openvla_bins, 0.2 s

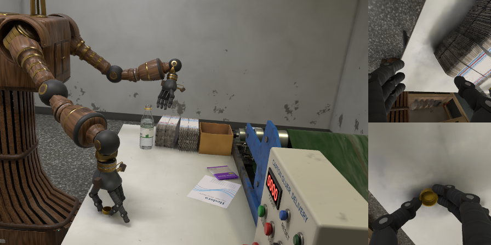R -253 281 1119, -8 94 32, 92 19 -33, 25, tips 0 -23 145, 23 14 146, 0 20 147, -23 90 139. L -102 -94 1901, -22 97 -10, 44 1 -90, 86, tips 0 53 145, 23 -51 147, 0 -51 147, -23 -51 147. Camera 662, 8 -94 -32

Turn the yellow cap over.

128 122 126 128 128 128 20 128 128 128 128 128 128 128 128 128 128 126 130 129 122 126 128 128 128 174 128 128 128 128 128 128 128 128 128 128 128 128
